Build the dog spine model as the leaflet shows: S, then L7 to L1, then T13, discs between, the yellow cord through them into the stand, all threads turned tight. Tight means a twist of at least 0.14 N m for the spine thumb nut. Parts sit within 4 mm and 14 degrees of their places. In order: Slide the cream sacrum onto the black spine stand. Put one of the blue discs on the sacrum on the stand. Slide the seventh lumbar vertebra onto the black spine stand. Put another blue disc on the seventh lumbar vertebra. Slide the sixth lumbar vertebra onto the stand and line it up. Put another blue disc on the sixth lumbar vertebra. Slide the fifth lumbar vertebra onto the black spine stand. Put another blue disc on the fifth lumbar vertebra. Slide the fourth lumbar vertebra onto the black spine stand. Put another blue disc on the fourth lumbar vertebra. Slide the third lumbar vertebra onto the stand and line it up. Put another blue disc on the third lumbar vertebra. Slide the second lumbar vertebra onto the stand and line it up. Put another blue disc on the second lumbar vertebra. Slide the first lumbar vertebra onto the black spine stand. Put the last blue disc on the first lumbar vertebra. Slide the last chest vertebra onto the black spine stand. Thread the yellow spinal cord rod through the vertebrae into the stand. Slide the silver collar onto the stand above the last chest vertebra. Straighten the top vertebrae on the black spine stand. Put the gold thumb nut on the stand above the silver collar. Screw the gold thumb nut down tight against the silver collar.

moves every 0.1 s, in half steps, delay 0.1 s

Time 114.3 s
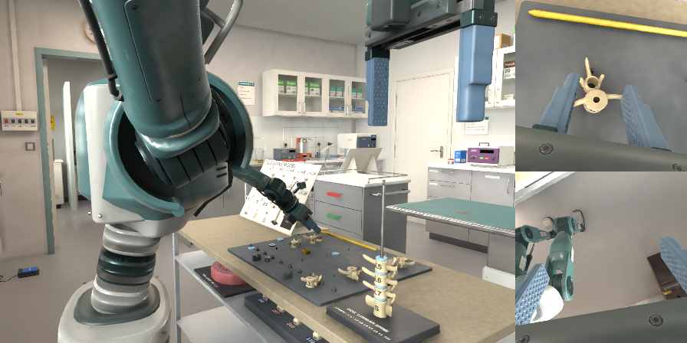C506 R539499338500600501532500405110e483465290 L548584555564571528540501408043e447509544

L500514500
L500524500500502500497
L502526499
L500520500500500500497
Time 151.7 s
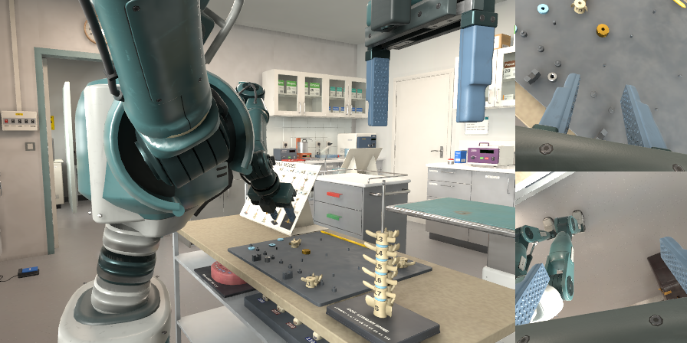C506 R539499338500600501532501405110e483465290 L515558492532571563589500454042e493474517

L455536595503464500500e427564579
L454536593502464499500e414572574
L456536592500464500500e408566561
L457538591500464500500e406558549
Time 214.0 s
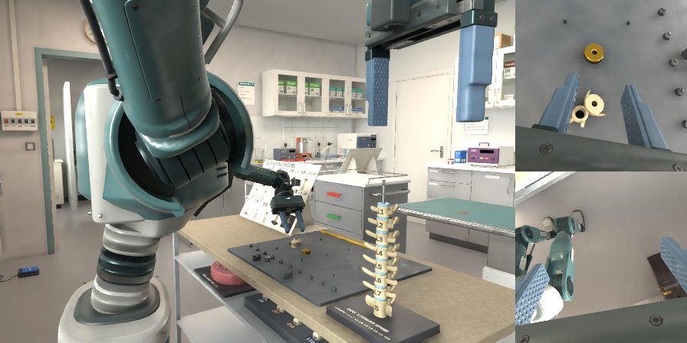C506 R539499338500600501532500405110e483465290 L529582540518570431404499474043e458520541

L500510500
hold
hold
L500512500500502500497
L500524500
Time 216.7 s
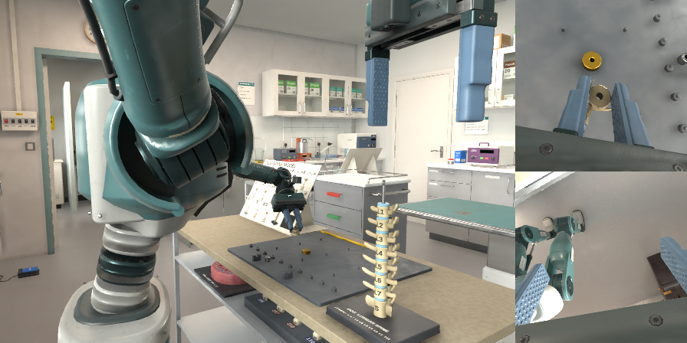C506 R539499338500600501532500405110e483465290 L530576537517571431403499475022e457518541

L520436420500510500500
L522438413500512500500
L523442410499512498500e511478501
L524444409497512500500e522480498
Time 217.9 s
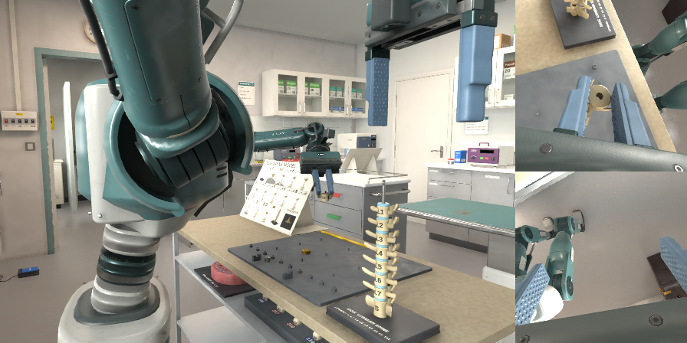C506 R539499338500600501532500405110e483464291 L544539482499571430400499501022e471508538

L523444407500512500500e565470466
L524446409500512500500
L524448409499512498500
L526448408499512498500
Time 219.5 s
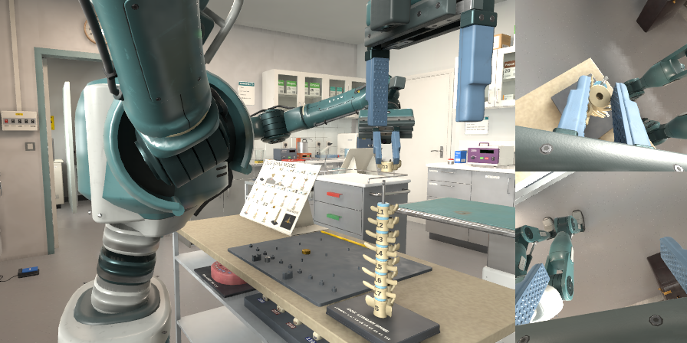C506 R539499338500600501532500405110e483464290 L563515427481571432403499526022e510494501

L485502471500504500500e502496493
L482506465500506500500e502496493
L485508471
L490512485500502500500
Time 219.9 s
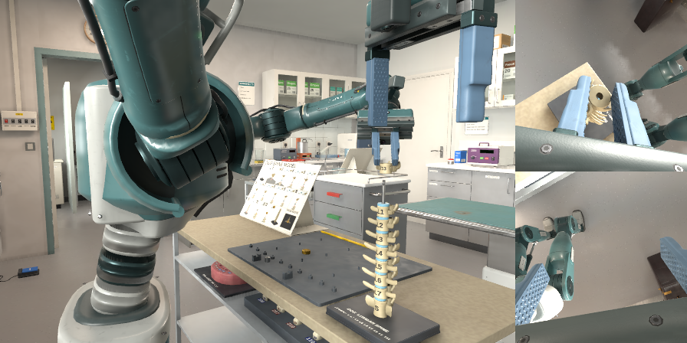C506 R539499338500600501532501405110e483464290 L560515422480571433404499529022e511494500

L496516495
L500516500
L500514500
L500508500
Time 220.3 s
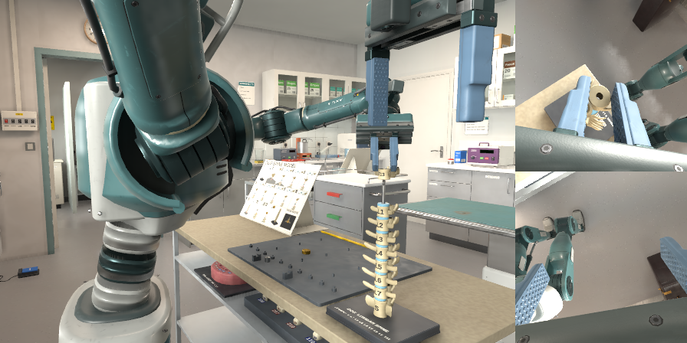C506 R539499338500600501532500405110e483464290 L559518420479571433404499529022e511495500

hold
hold
L500516500
L500532500
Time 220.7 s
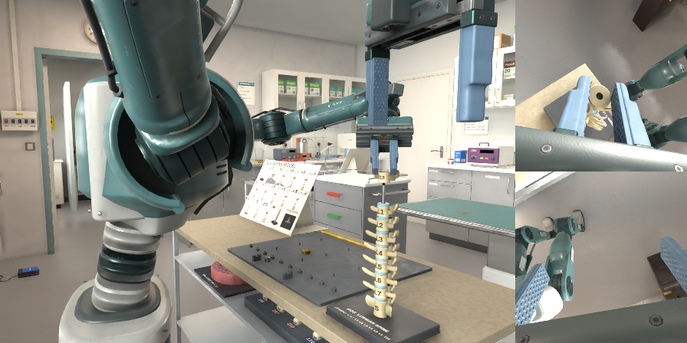C506 R539499338500600501532500405110e483464290 L559519420479571433404499529022e511496500

L500542500
L500540500
L500532500
L500522500
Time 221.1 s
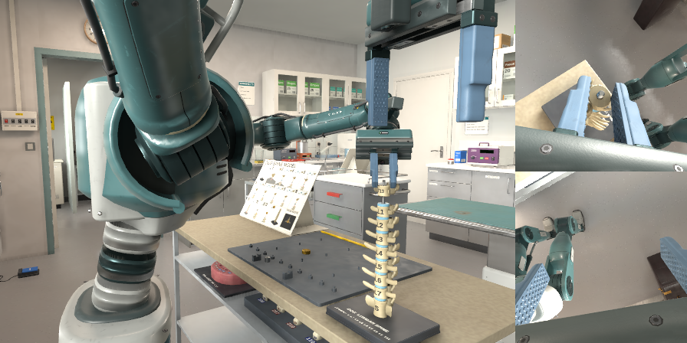C506 R539499338500600501532500405110e483464290 L559527420479571433404499529022e511500501

hold
hold
L500500500
hold
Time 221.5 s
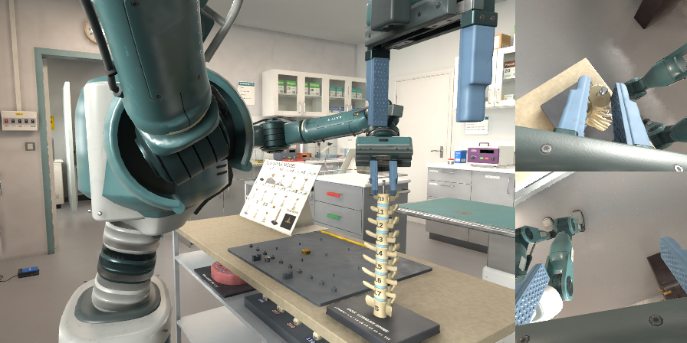C506 R539499338500600501532500405110e483464290 L559530420479571433404500529022e510502501

L500500500500500500510
hold
hold
hold
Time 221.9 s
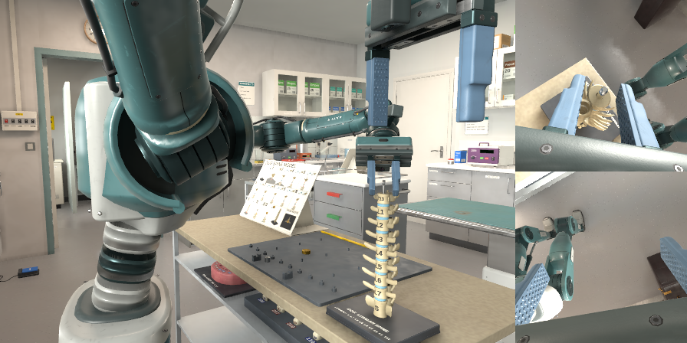C506 R539499338500600501532500405110e483464290 L559530420479571433404500529032e510502501

L501498504
L507484518
L509470537
L494464556502496499497
L472468571506490498500
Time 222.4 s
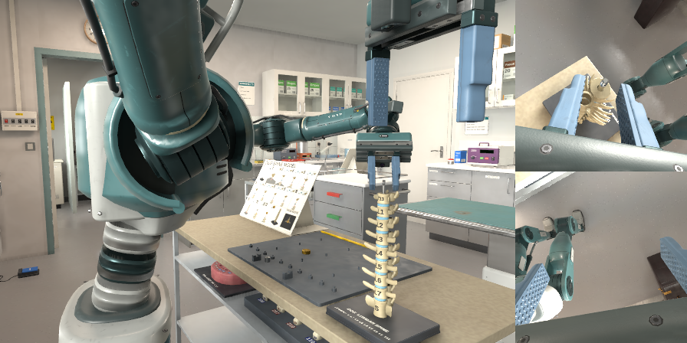C506 R539499338500600501532500405110e483464290 L560527424479571433404500529032e510500502

L448484575510482497500
L427500572513478497500
L417512569514476499500e412482591
L416514568516476500500e410484580
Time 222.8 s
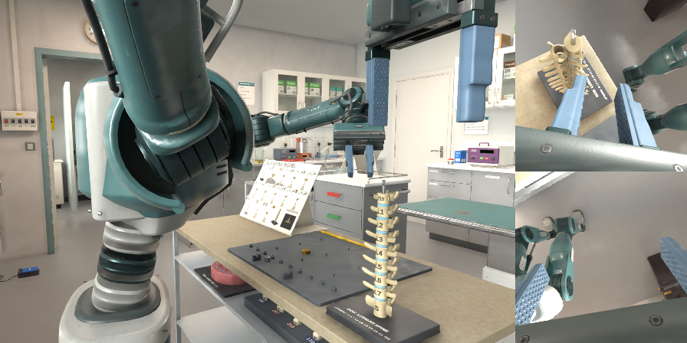C506 R539499338500600501532501405110e483464290 L550523439489576436402500518029e498498519

L422514573516474500500e405492571
L431516581516474500500e408494558
L449522593517474502500e409494547
L468522600517474505500
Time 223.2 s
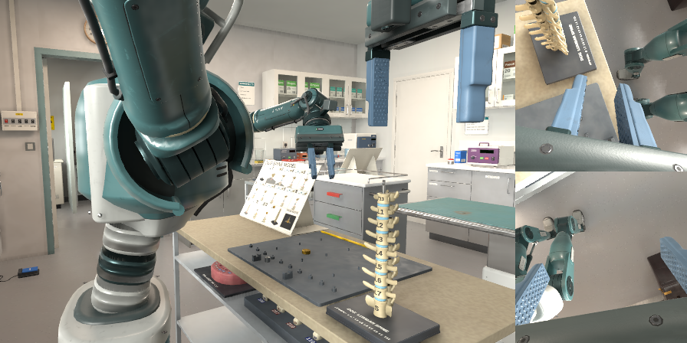C506 R539499338500600501532501405110e483464290 L534526455501583444400500499029e478495535

L487524605517474505500
L501524607515476503500
L506526610515476503500
L506526610517476505500
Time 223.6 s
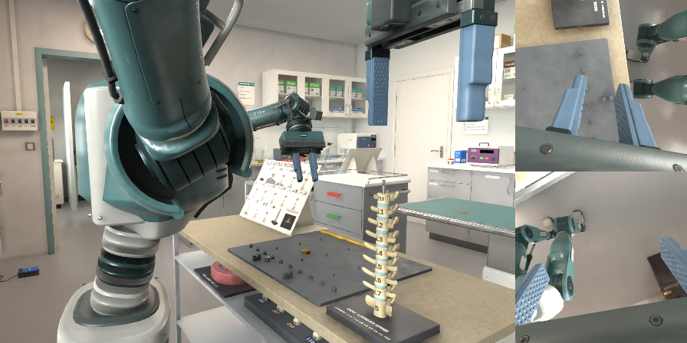C506 R539498338500600501532501405110e483465291 L530531477509589455402500480029e463496541

L507526607515474506500
L508526609515474506500e469500507
L505526609515476506500e475498504
L505526609515476506500e484498503
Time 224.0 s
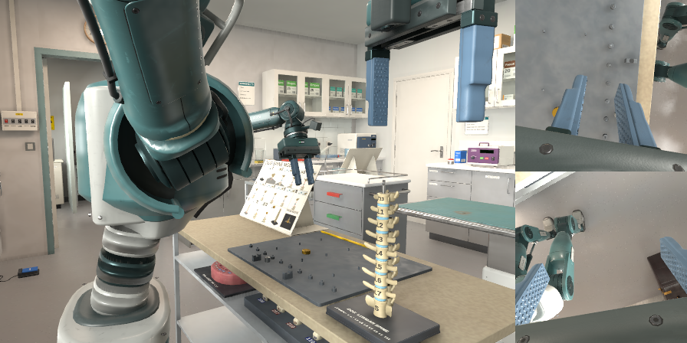C506 R539499338500600501532501405110e483465291 L532536497513593465407499464029e454497543

L506526610513474507500
L507524607513476507500
L507524607515476509500
L506526610513474510500
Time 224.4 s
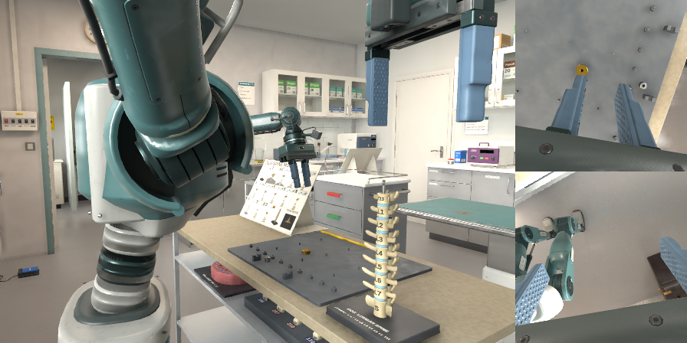C506 R539499338500600501532500405110e483465290 L533541520513596477415499448029e451498544

L508526609513474510500
L506526610513474510500
L508524609512476511500
L507524607512476511500
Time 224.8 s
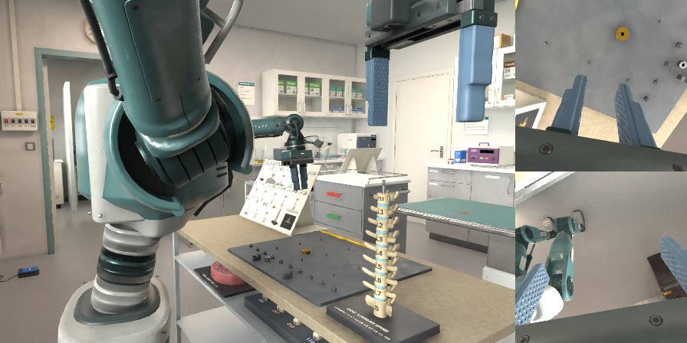C506 R539499338500600501532500405110e483465290 L535547546509599489428499431029e455498543

L507524607512476511500
L507524602510478510500
L506520585509482508500
L505514560507486505500
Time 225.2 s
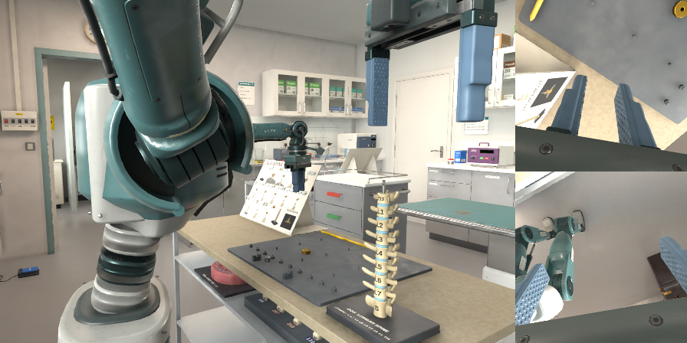C506 R539499338500600501532500405110e483465290 L536552569501600497441499419029e466499540

L504506530504492502500
hold
hold
hold
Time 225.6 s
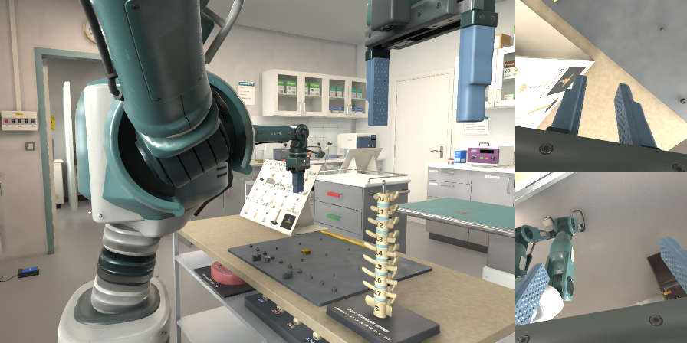C506 R539499338500600501532500405110e483465290 L536554577499600500446499416029e472500538

B500500499
B499502492
B497505478
B495508462
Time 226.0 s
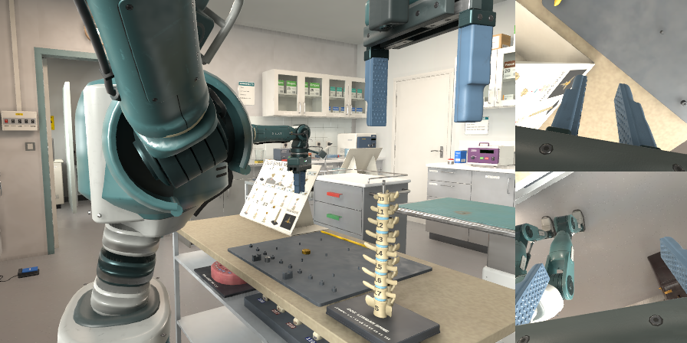C506 R537499337500600501530501405110e482464290 L539554576499600500445500416029e473500538

B494511449
B493514439
L501500502 B492516431
B491517427
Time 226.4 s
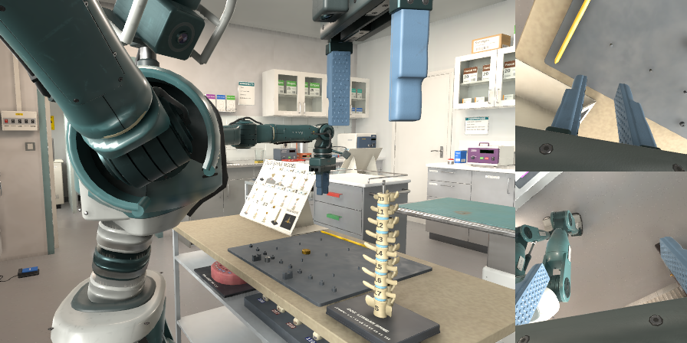C506 R521499327500600501515501401110e461465290 L560554563499600500432500426029e487500536

B492517428
B492516431
B493513439
B494511450
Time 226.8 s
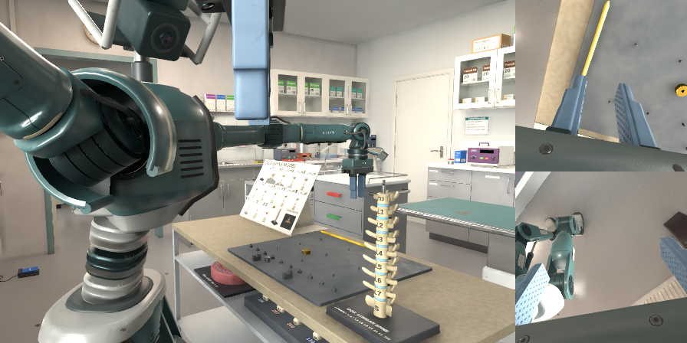C506 R497499320501600501494501400110e431465296 L584554542499600500419499442029e508500531

B496508464
B498504480
hold
hold
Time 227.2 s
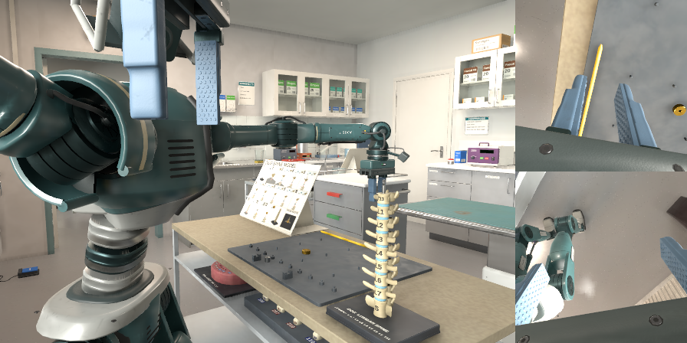C506 R486498318501600500485500401110e415465301 L594554531499600500414499450029e519500526

hold
hold
L500520500
L500544500
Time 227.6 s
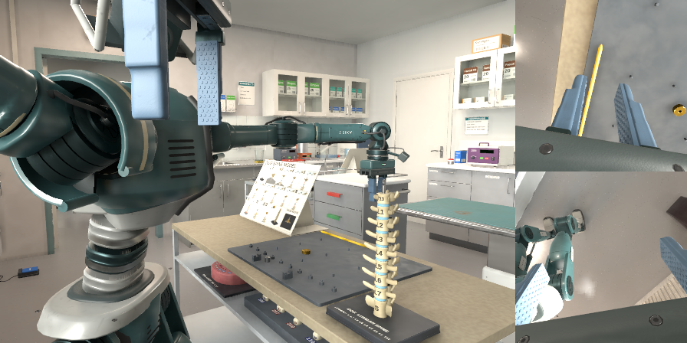C506 R486499318501600500485500401110e415465301 L594554531499600500414500449029e519500526

L500568503
L500580503
L498584501
L498582501
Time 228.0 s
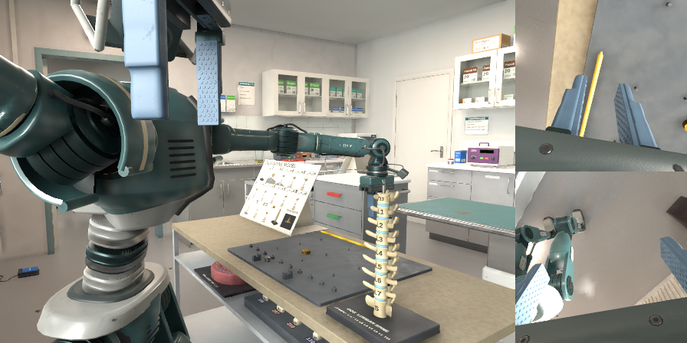C506 R486499318501600500485500401110e415465301 L593567531499600500414499449029e519505525

L501576502
L501572502
L500558500
L498544501
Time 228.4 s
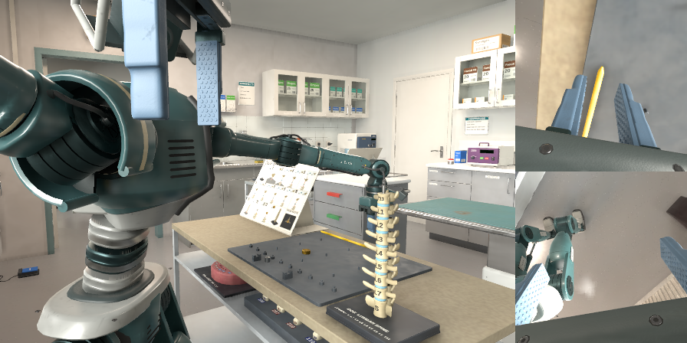C506 R486499318501600500485500401110e415465301 L593583532499600500414499450029e521513522

L498524501
hold
hold
hold
L501510502501500502493
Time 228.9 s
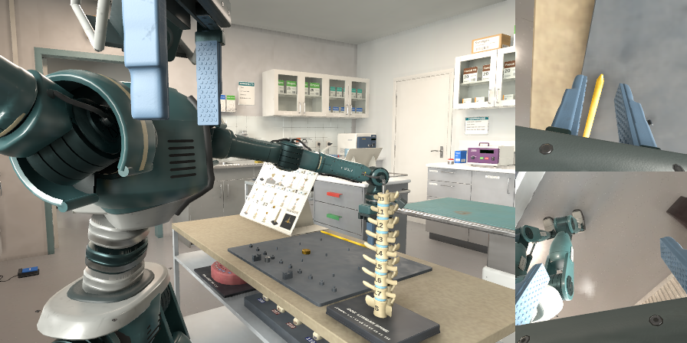C506 R486499317501600500485500401110e415465301 L593589531499600500414499450029e521516520

L502522499
L500526497500500500492
L500520500
L501514502
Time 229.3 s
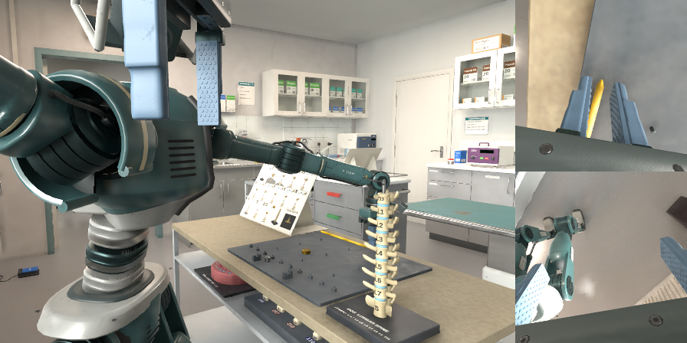C506 R486499317501600500485500401110e415465301 L593593531499600500414499450020e522518518

L502512499
L502508499
hold
L500502500
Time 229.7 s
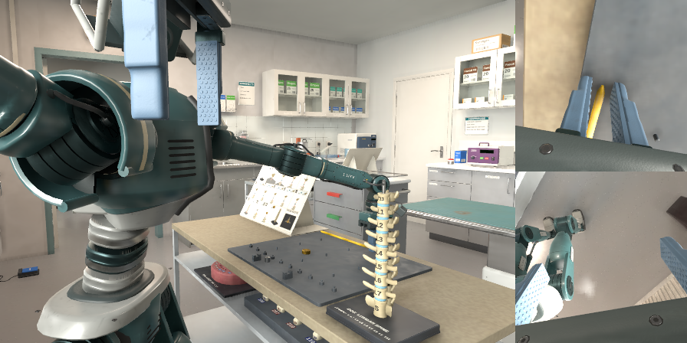C506 R486499317501600500485500401110e415465301 L593595531499600500414499450020e523519516

L500502500500500500493
hold
L500502500500500500493
L500502500500500500495
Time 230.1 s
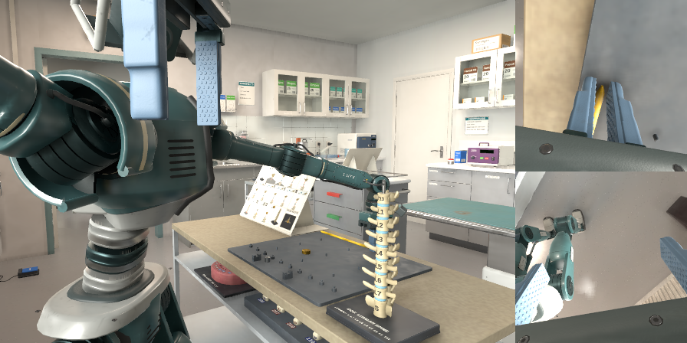C506 R486499317501600500485500401110e415465301 L593595531499600500414499450013e523519516

hold
L500502500500500500497
hold
hold
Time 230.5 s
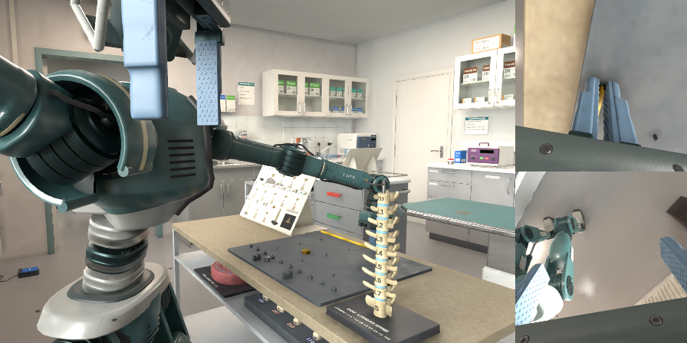C506 R486499317501600500485501401110e415465301 L593595531499600500414499450007e523519516

L500498500
L500480500
L500456500499500498500
L498436494495502497500
L495426484491504495500
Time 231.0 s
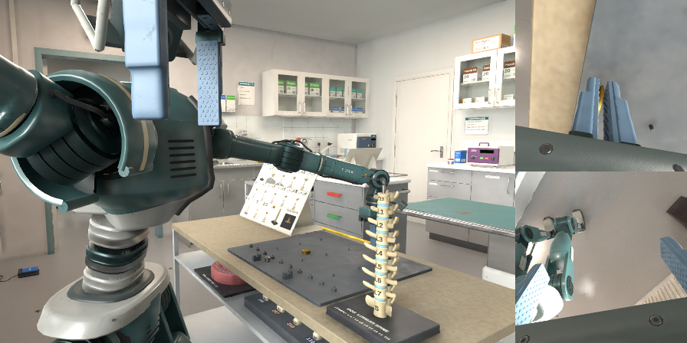C506 R486499318501600500485500401110e415465301 L593589531500600500413500450007e522517519

L491420469485506491500
L487420459482506491500
L484416448480508491500
L482412440476510489500
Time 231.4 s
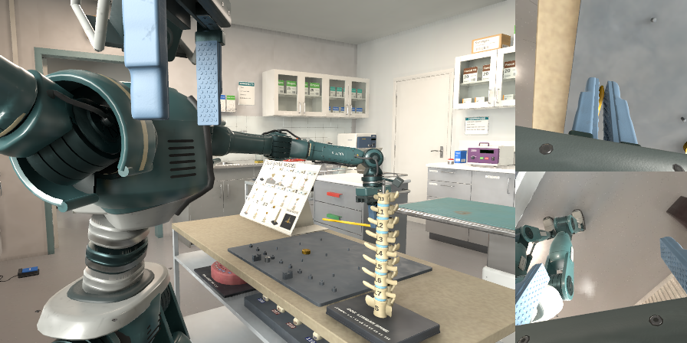C506 R486499318501600500485500401110e415465301 L591575526505599491412500453007e514509530

L480412437474512487500
L480412434473512488500
L482410433473512491500
L480410434473512491500
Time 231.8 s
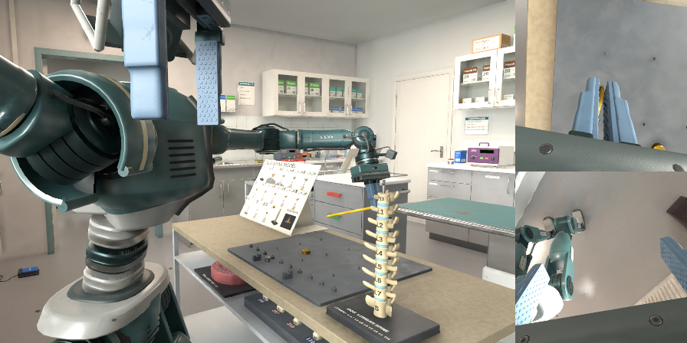C506 R486499318501600500485500401110e415464301 L587554511513595470408500461007e506505538

Re500500500 L480410434473514488500e480480513
L479410432471514490500
L479408432471512493500
L479412435471512493500
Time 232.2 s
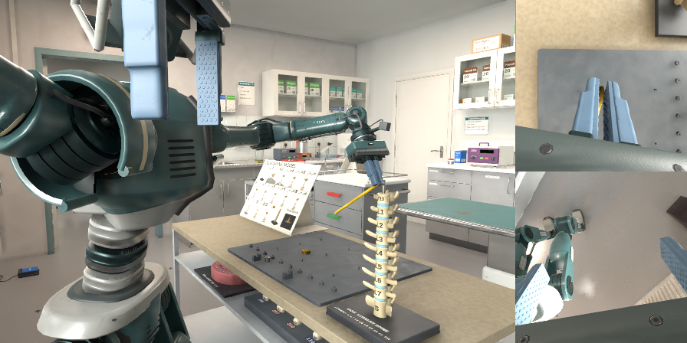C506 R486499318501600500485500401110e415464301 L583537498515587453405500469007e502501541

L479410435471514493500
L477410433471514493500
L476412435471514493500
L476414435469514494500
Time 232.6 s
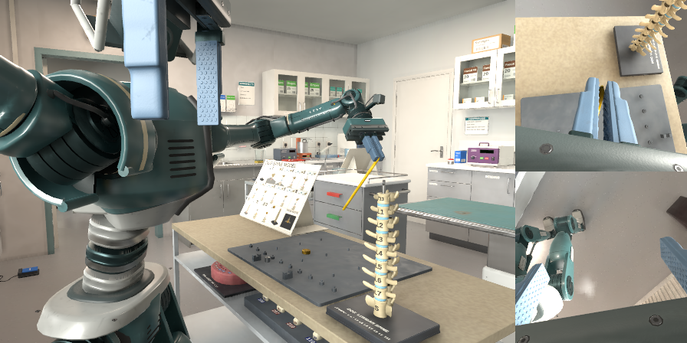C506 R486499318501600500485500401110e415464301 L578516483514573433402500479007e502499541

L476412435468514495500
L476414438468514495500
L473412437468516495500
L473414437468516498500e514490489
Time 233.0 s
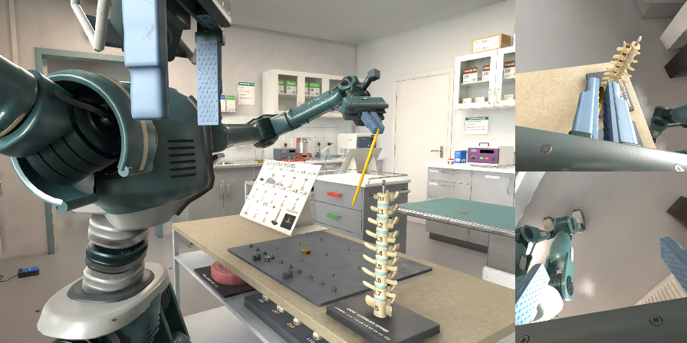C506 R486499318501600500485500401110e415464301 L573499471510557419401500488007e503499540

L473414437466516499500
L471414438466516499500
L470416437466518499500
L470418437464516500500
